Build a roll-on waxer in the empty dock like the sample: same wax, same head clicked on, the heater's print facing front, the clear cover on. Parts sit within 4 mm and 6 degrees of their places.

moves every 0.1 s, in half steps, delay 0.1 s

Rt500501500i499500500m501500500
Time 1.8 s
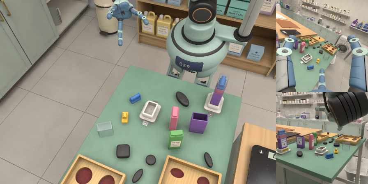C553 R482638435516507401403518486142t500418647i571541647m429541647e520565476

R508504493504496496500t500512500i490494500m510494500
R519510483509488487500
R536518471516480477500t500511499i491495499m509495499
R553526462526472468500t500507499i491495499m509495499
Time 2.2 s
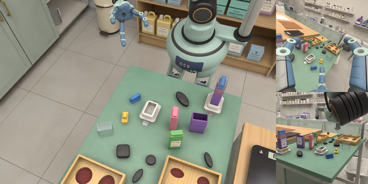C553 R485639433522510403405525481126t500429647i562535647m439535647e521565475

R567532459535466461500t500506500i490495500m510495500
R573534460543462461500t500505500i490494500m510494500
R576534468547462464500t500505500i490494500m510494500
R574534476552464468500t500507500i496497500m504497500
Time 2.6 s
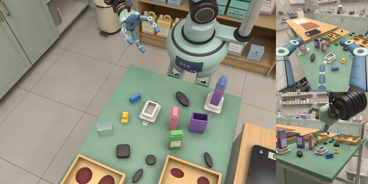C553 R500647425551526418423557471105t500436647i551530647m449530647e523565469

R573532485556464474500t500508500i496498500m504498500
R572532493558466478500i499500500m501500500
R564532499559468486500t500507501i485491499m515491499
R560532504562468491500t500502500i499499500m501499500
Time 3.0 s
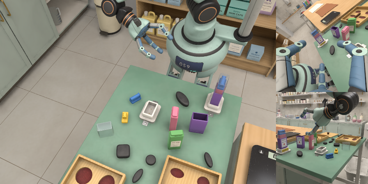C553 R517655423575543449443580483093t500445647i546527647m454527647e527564462

R553530508562470499500i497498500m503498500
R545528511565470507500t500500499i506504500m494504500
R535526511561472517500t500501500i504502500
R527526510560472526500m497502500
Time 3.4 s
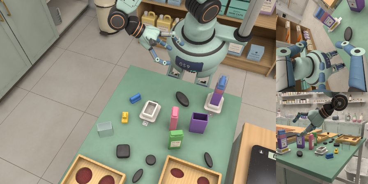C553 R528662426581559492442581510086t500447646i543525647m457525647e532564455

R516524505557474534500
R506522498551476542500
R499518488542478549500
R494516476534478558500
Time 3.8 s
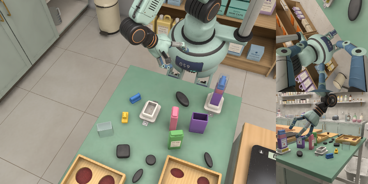C553 R530667428559573533420554525089t500448647i545526647m455526647e539563450

R491512461523480562500
R490510445511482565500
R496506424499482566500
R507502405487484565500
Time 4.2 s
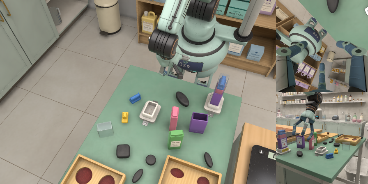C553 R526670418515585550402507516089t500448647i545526647m455526647e547562447

R520496392472486560500
R532494389464486551500
R546494388459488541500
R558494393458488531500
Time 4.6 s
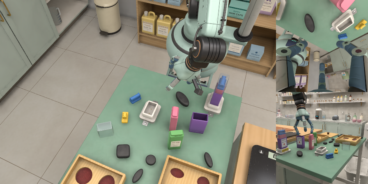C553 R530669394472591531406468509089t500448647i546526647m455526647e554562445

R567496403457490521500
R572500412457490515500
R573508424461490509500
R566518439468492504500
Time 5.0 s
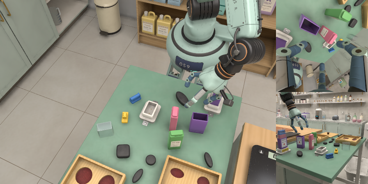C553 R545668372456590499411456514089t500448647i546526647m455526647e561563442

R545528461478494500500
R526534478488496499500
R512528493494498498500
hold
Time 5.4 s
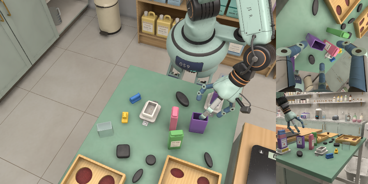C553 R554674363455588485411458516089t500448647i546526647m455526647e564565438

hold
hold
hold
R494514500500502500500t500507500i494497500m506496500
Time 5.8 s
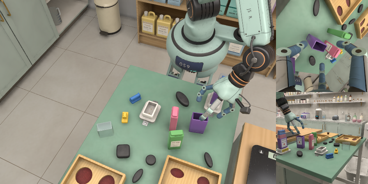C553 R554675364456588484411458516089t500448647i546526647m455526647e565565438

R490528501t500512500i489494500m510494500
R492542501t500512500m510494500
R496552500t500512500i490494500m510494500
R500556502t500512500i490494500m510494500
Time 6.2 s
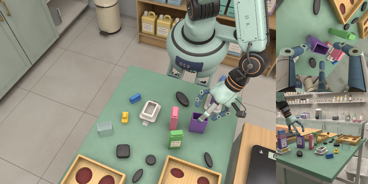C553 R553682364456588485411458517067t500459647i536521647m464521647e565567435

R500550502t500512500i489494500m510494500
R500534500t500513500i489494500m511494500
R500520500t500513500i489494500m511494500
R500510502t500499500i490494500m510494500
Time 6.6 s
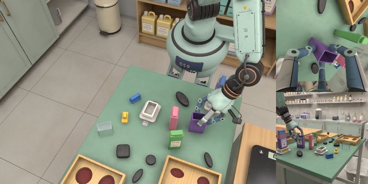C553 R553691363456588485411458517040t500474647i525515647m475514647e566571428

Rt500502498i495497497m504497497
R498502500t500505496i489494493m510494494
Rt500513495i483492491m515492492
Rt500511496i484492493
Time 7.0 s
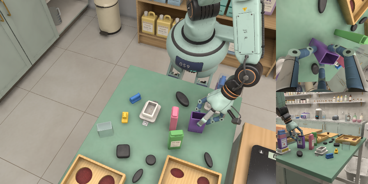C553 R553692364456588485411458517035t500476646i524512646m477512646e566571428

hold
R500496500
R500476500
R498452500i485493494m515493493
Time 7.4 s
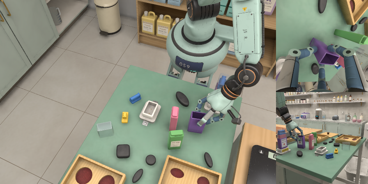C553 R553691364456588485411458517034t500477645i523512646m477512646e566571428

R494422502500496500500
R488402505500490500500
R477390512500482500500
R463390519500472500500
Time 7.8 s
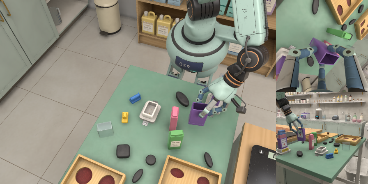C553 R551673364457588482410458512034t500477645i523512646m477512646e564565438

R450408526500462500500
R442428528500456500500
R444450528502454502500
R448468526502456502500
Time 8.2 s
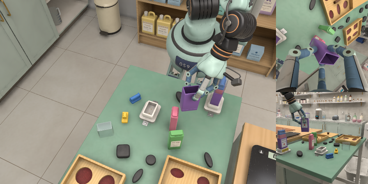C553 R540655370464588470410459486034t500477645i523512646m477512646e558557461

R452484524502462502500
R455492521500466502500
R459496519500468500500
R463500519500472500500
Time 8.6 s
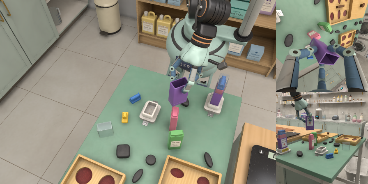C553 R530652375473588462418458460034t500477645i523512646m477512646e559555473

R467504516500474502500t500510496i485494494m516494493
R469506516502476502500
R469508514502476502500
R469510514500476502500
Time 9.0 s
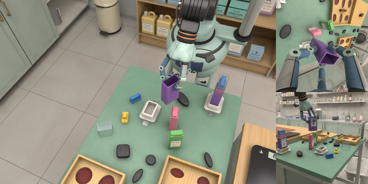C553 R523653379481589458427459445034t500477645i523512646m477512646e561554475

R471512514500478500500
R471516516500478500500
R471520516500476502500
R469522516500474502500
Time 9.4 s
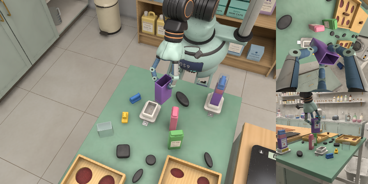C553 R517656382488589455438458434034t500477645i523512646m477513646e561554473

R467526516500474502500
R467534516500474500500
R465544517500472500500
R465552517500474502500i485495494m516495493
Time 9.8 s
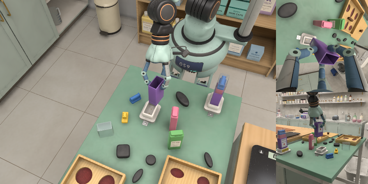C553 R510663385497589454452458423034t500477645i523512646m477513646e558555468

R471558514500478502500
R481560511502482502500
R488552507
R494540504500496500500
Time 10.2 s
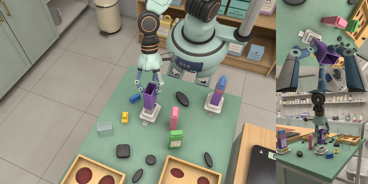C553 R505675388503589454465458416034t500478645i523513646m477513646e549558458

R500522502
hold
hold
hold
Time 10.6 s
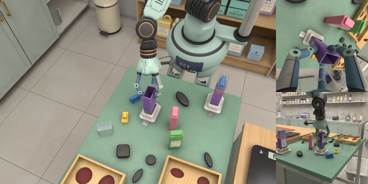C553 R504680388504589454465458416034t500478645i523513646m478513646e545560455

R502504500502498502500
R506508498504498504500
R504512498
R502512500i484496494
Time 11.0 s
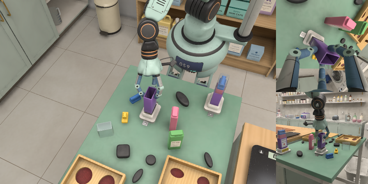C553 R505681388503590456467459415034t500478645i523513646m478513646e545560455

R500516502
R500518500
R500520500
R500520500
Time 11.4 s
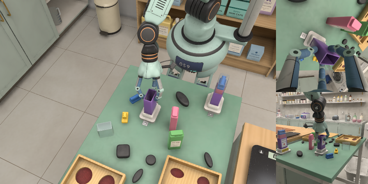C553 R505685388503590456467459415034t500478645i523514646m477513646e543561452

R500518500
R500512500
R500508502
hold
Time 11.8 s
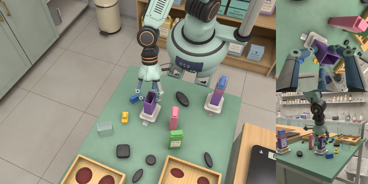C553 R505688388503590456467459415034t500478645i523514646m477513646e541562450

R500502500
hold
Ri485494495m518494493
hold
Rt500507497i489496496m513496495
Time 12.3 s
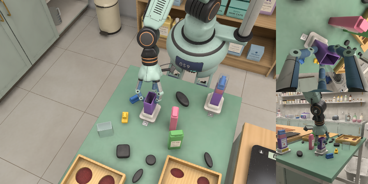C553 R505689388503590456467459415034t500478645i523514646m477514646e541563450

Rt500502499i496498498m504498498
R500498500t500499500i500501500m499500500
R500496500t500496500i502501500m497501500
R500494500t500495500i504502500m496502500
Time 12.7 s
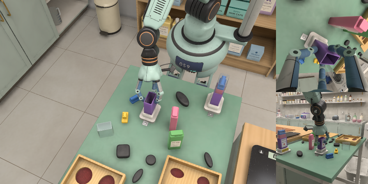C553 R505688388503590456467459415036t500478645i524514646m476514646e541563450

R500486500t500481501i515509500m485509500
R500472500t500479501i517510500m483510500
R502450498t500482501i513507500m487507500
R506434496502500502500i506503500m494503500
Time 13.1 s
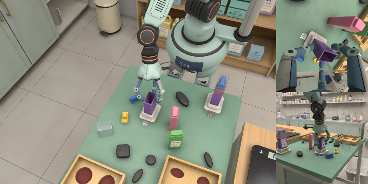C553 R505685388503590456467459415063t500462646i535521647m465520646e543561452

R515430487504498504500
R526434478504494504500
R540452467506492506500
R551472458511490509500
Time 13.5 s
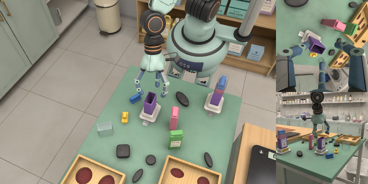C553 R508671385502591458469461413078t500453647i541524647m459523646e551557460

R555496454511490509500
R553512456509490509500
R549520462509492507500
R542520469507494508500
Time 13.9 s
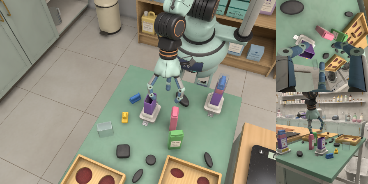C553 R519669376498594465478466409078t500453647i541524647m459523646e553558459

R530520476504494506500
R521516482504496504500
R511510491
hold
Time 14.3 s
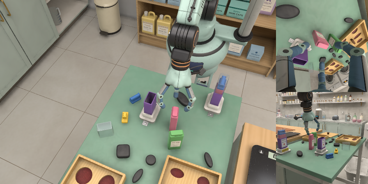C553 R526673371494595470484469406078t500453647i541524647m459523646e553559453

hold
hold
R500508500t500506500i495497500m505497500
R498518502t500512500i490494500m510494500
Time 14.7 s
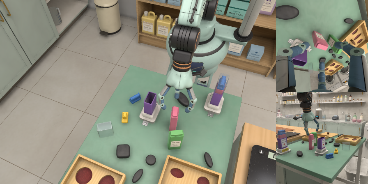C553 R527673370494595470484469406078t500453647i541524647m459523646e553559453

R498528502t500512500i490494500m510494500
R498534502t500512500i490494500m510494500
R500536500t500512500i489494500m510494500
R500532500t500512500i489494500m510494500
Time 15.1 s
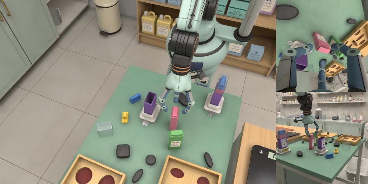C553 R526679371495595470484469406055t500466647i531518647m469518646e552561450

R500522500t500512500i489494500m510494500
R500514502t500512500i489494500m511494500
Rt500506500i490494500m511494500
Rt500501499i497498498m503499499
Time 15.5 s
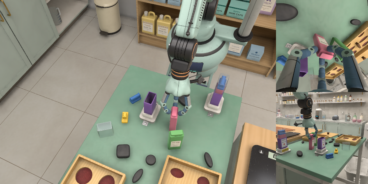C553 R527684371495595470484469406028t500480647i520512647m480511647e550562446

Rt500504497i491495494m507496495
Rt500509495i486493491m512494492
hold
Rm513494494
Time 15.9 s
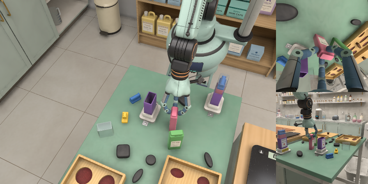C553 R526684371495595470484469406025t500481646i519510646m481510646e550562446

hold
hold
R500476500
R498450500
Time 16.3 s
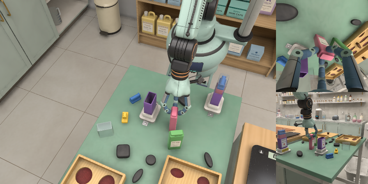C553 R526684371495595470484469406024t500482646i518510646m481510646e550562446

R492424505500502500500
R485406511500504500500
R472396522500508500500
R458398531502514500500
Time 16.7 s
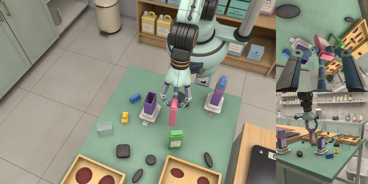C553 R525669372494595470482469407024t500482646i518510646m481510646e554558456

R445412540502518500500
R435432545502518500500
R437462545504518500500
R445492540504516502500i487494494m513495494
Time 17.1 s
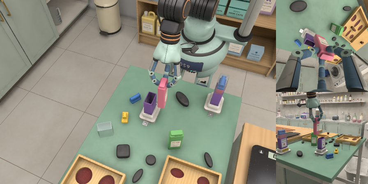C553 R514650381491595471471470409024t500482646i518510646m481510646e558555467

R464516527502510502500
R483528513
R492520505500502500500
hold
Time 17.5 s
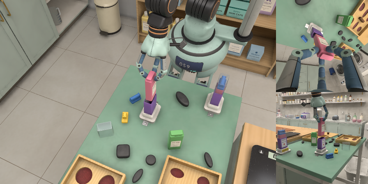C553 R505651387489596473464471411024t500482646i518510646m481510646e558555467

R500500500500502502500
hold
hold
R500506500502498500500
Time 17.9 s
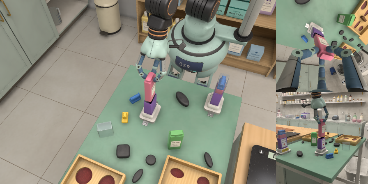C553 R505652387488596474463471412024t500482646i518510646m481510646e558555467

R498512502
R498514502
R500514502i486495494m514496494
R500516502
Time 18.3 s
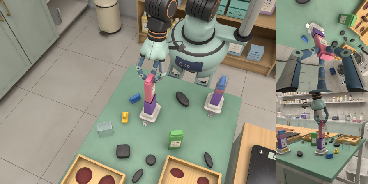C553 R505655387488596475464472411024t500482646i518510646m481510646e557556466

R500520500
R500532500
R500540500
R500548500
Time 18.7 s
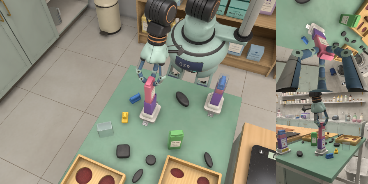C553 R505660387488596475464472411024t500482646i518511646m481510646e555556464

R502552502
R500550502
R500546500
R500538500
